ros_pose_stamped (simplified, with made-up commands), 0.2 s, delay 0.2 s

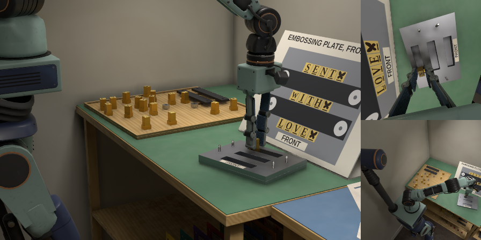R 492 -346 48, -1 4 -100, -96 -28 0, 24. Base. Camera -292 -1476 498, 44 85 -28, 89 -46 -2
pose: {position: {x: 0.4923, y: -0.3464, z: 0.0485}, orientation: {x: -0.801, y: 0.598, z: 0.016, w: 0.010}}
gripper: {position: 0.0243}
base: {forward: 0.0000, left: 0.0000, turn_left: 0.000}

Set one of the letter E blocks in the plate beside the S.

pose: {position: {x: 0.4893, y: -0.3357, z: 0.0823}, orientation: {x: -0.790, y: 0.612, z: 0.016, w: 0.010}}
base: {forward: -0.0001, left: 0.0000, turn_left: 0.000}
